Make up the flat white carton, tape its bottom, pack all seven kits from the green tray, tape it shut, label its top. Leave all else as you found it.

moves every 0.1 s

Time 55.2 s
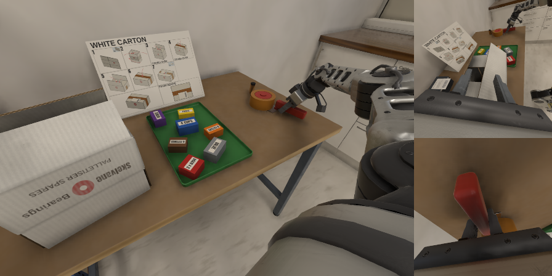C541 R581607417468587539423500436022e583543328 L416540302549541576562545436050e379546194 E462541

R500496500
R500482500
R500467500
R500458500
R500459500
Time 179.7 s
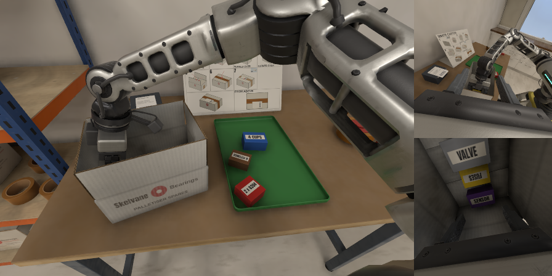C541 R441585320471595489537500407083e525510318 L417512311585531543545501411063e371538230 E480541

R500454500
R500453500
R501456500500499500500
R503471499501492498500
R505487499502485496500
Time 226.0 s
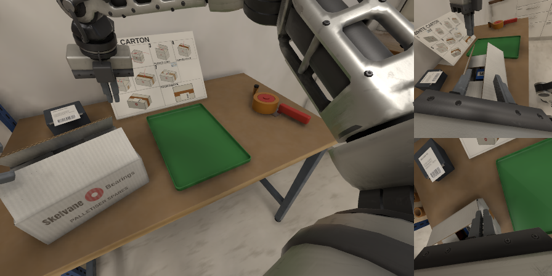C541 R440559356479595523593512534004e521501327 L411561304552542574559545433050e379553192 E466541

R524499534498518506510e520499506
R524499533498518506500
R524499532498517506505
R525500531498517506500
R526501530498517506504
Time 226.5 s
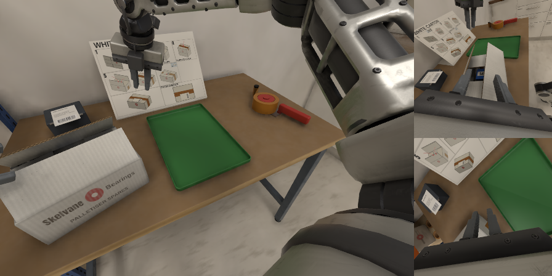C541 R453559374476594526597524502019e532502331 L411561304552542574559545433050e379553192 E466541

R526501528497517506500
R526502526497517506504
R527502525497517506500
R528503524497517506505
R529503522497517507500
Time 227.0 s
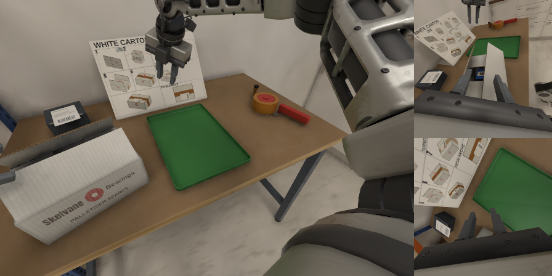C541 R466559387474592529590533473032e543505333 L411561304552542574559545433050e379553192 E466541

R529504520497516507504
R529504518496516506500
R530505517496517506504
R532505516496517507500e523510501
R533505515496517507504
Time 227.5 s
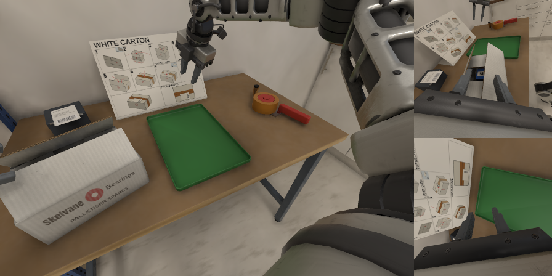C541 R485562398472591531570542442040e555509333 L411561304552542574559545433050e379553192 E466541

R533507513496517506500
R532507511496516506504
R533507509496516506500
R535508509496517507503
R535508508496517507500
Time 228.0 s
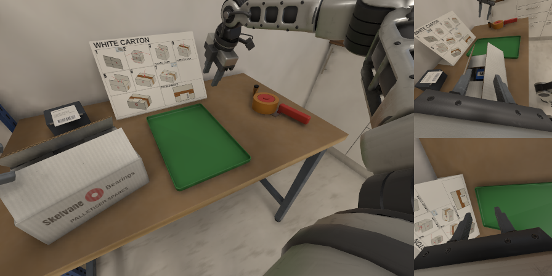C541 R501566403471590533545543422051e567513331 L411561304552542574559545433050e379553192 E466541

R535508506496516506504
R535509505496516506500
R536509504495516507500e524517492
R537510503495517507500
R538510503495517506500
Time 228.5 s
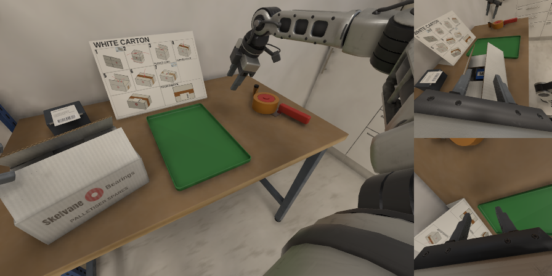C541 R521570406470589535513540409055e580520327 L411561304552542574559545433050e379553192 E466541

R537509502496516506500
R538510501496516507500
R538511500495516507500
R538511500495516507500
R538511500495516507500
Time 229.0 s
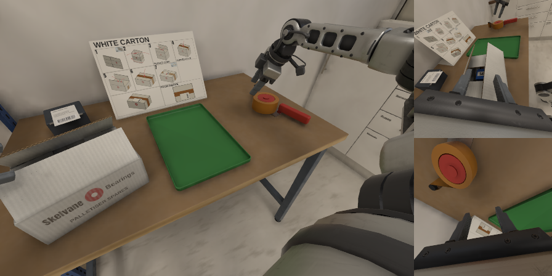C541 R543576406470588537476530408055e590526321 L411561304552542574559545433050e379553192 E466541

R538511499495517507500
R538511498495517506500
R539511498495516506500
R539511499495516507500
R538512498495516507500
